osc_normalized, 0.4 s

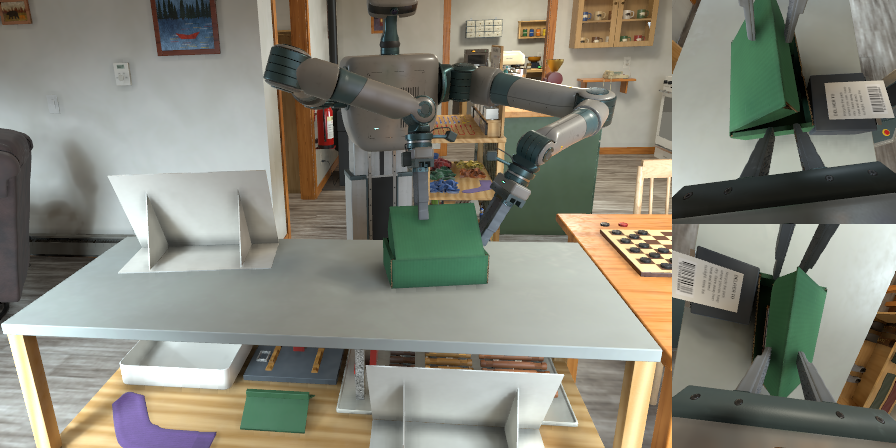R 558 -58 975, 24 -4 -97, 96 -14 24, 47. L 583 94 907, -6 -48 -88, -99 13 0, 36. Base. Camera 1819 -484 1401, -94 15 -32, 17 98 -4

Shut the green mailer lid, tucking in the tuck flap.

[-0.105, 0.019, -0.190, -0.046, -0.305, 0.000, 0.31, 0.000, 0.000, 0.000, 0.000, 0.000, 0.000, 0.44, 0.000, 0.000, 0.000]
